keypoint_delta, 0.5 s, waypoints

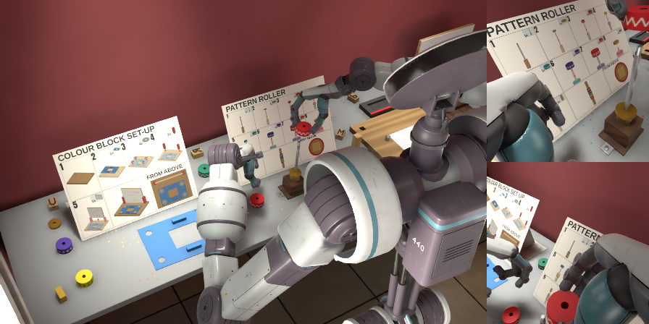R 229 1190 1413, -26 91 -34, -81 -1 59, 41, tips 21 26 153, 34 88 154, 9 86 154. L 73 1326 1311, 41 91 2, 5 0 -100, 33, tips 23 -21 138, 23 -95 140, 9 -54 92. Base. Camera 1467, 1 70 72, 100 -2 0

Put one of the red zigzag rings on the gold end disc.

R495505490487500508511500490t501517496i499491498m500492497 L500500500500500496500500505t500500500i500499500m500500499 B500500500
